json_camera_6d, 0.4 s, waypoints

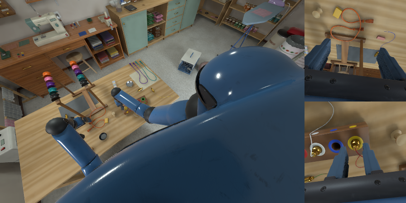R -254 42 921, 0 47 88, -85 47 -25, 31. L -459 151 660, -20 19 96, -81 51 -28, 94. Camera 937, 0 -47 -88
{"right": {"position": [-0.254, 0.042, 0.921], "rotation": [0.527, 0.749, -0.401, -0.850, 0.465, -0.248], "gripper": 0.031}, "left": {"position": [-0.459, 0.151, 0.660], "rotation": [0.547, 0.835, -0.054, -0.812, 0.515, -0.275], "gripper": 0.094}}

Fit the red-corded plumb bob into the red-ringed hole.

{"right": {"position": [-0.254, 0.058, 0.951], "rotation": [0.528, 0.750, -0.399, -0.850, 0.465, -0.249], "gripper": 0.031}, "left": {"position": [-0.459, 0.151, 0.660], "rotation": [0.547, 0.835, -0.055, -0.812, 0.514, -0.275], "gripper": 0.094}}
